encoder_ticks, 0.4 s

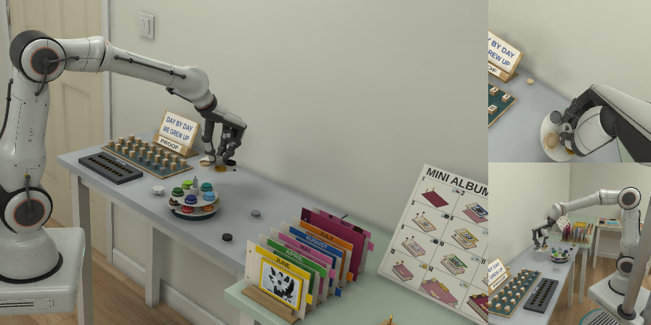R joints -26 4 106 -1 39 -25, 576 296 924, 0 1 -100, 83 56 1, 17, tips 22 45 177, 34 82 178, 9 83 178, -14 61 80, -31 59 72. Torso joints 341. Base. Camera 333 -1245 1595, 19 90 -40, 98 -17 8
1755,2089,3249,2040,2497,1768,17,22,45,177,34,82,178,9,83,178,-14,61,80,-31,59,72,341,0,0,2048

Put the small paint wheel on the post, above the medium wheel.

1708,2039,3282,1767,2533,2168,2,23,59,173,33,76,176,9,76,175,-14,61,79,-31,59,72,341,0,0,2048
